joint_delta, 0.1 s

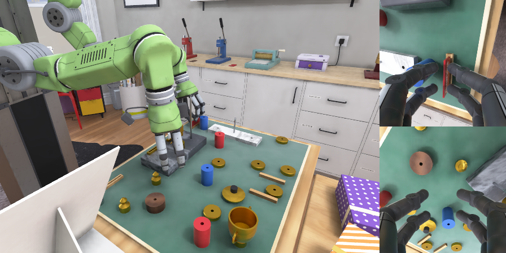R joints -5 0 49 55 45 -122 -71, 559 -147 113, 9 5 -100, -48 88 0, 40, tips 19 -28 147, 18 28 146, -18 28 147, -18 -28 147. L joints 12 -24 50 71 38 -91 -2, 507 243 49, 36 -11 -93, -89 27 -37, 13, tips 18 14 147, 18 -15 147, -18 -15 147, -18 15 147. Torso joints 827. Base. Camera 738 -568 424, -27 85 -45, 96 29 -1

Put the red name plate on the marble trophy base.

Ri500500500m500500500r500499500 L503513481485497526483492t500495500i500505500m500506500r500495500 B500500500
